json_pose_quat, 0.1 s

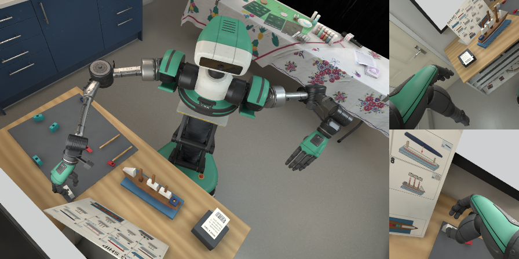R 627 -430 121, 8 14 -99, 87 -48 0, 28, tips 15 26 125, 24 68 126, 7 68 126, -10 41 66, -21 39 60. L 297 411 364, 0 0 -100, -87 49 0, 96, tips 15 12 123, 21 -106 124, 4 -106 125, -13 -107 122, -28 -104 102. Base. Camera 894 -8 1146, -59 -1 -81, -25 95 17
{"right": {"position": [0.627, -0.430, 0.121], "rotation": [0.040, -0.858, -0.506, -0.073], "gripper": 0.028, "thumb": [0.015, 0.026, 0.125], "index": [0.024, 0.068, 0.126], "middle": [0.007, 0.068, 0.126], "ring": [-0.010, 0.041, 0.066], "little": [-0.021, 0.039, 0.060]}, "left": {"position": [0.297, 0.411, 0.364], "rotation": [0.001, 0.504, -0.864, -0.002], "gripper": 0.096, "thumb": [0.015, 0.012, 0.123], "index": [0.021, -0.106, 0.124], "middle": [0.004, -0.106, 0.125], "ring": [-0.013, -0.107, 0.122], "little": [-0.028, -0.104, 0.102]}, "base": [0.000, 0.000, 0.000]}

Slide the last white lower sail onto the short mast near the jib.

{"right": {"position": [0.618, -0.460, 0.089], "rotation": [0.043, -0.864, -0.494, -0.082], "thumb": [0.015, 0.025, 0.125], "little": [-0.022, 0.039, 0.059]}, "left": {"position": [0.297, 0.412, 0.364]}}
